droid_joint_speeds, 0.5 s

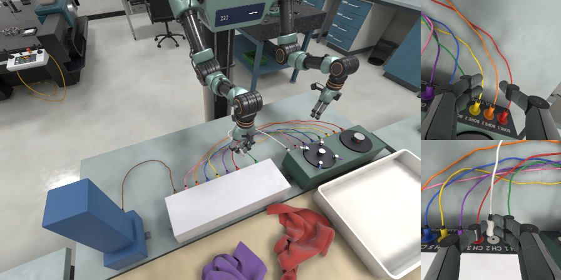R joints 26 -8 80 -7 -105 -93, 552 -182 957, 1 0 -100, -9 100 0, 6, tips 0 -13 145, 12 10 146, -12 10 146. L joints 18 2 92 2 -110 -70, 505 251 958, 0 0 -100, -35 94 0, 28, tips 0 23 145, 12 -22 147, -12 -22 146. Torso joints 861. Base. Camera 948 -453 1571, -61 22 -76, 37 93 -3

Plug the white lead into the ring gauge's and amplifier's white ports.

[0.16, 0.01, -0.52, 0.03, 0.35, 0.04, 1.00, 0.000, 0.000, 0.000, 0.000, -0.004, -0.004, 0.000, -0.004, -0.002, 0.00, 0.00, 0.00, 0.00, 0.00, 0.00, 0.78, 0.000, 0.000, 0.000, 0.000, 0.000, 0.000, 0.000, 0.000, 0.000, 0.000, 0.000, 0.000, 0.000]
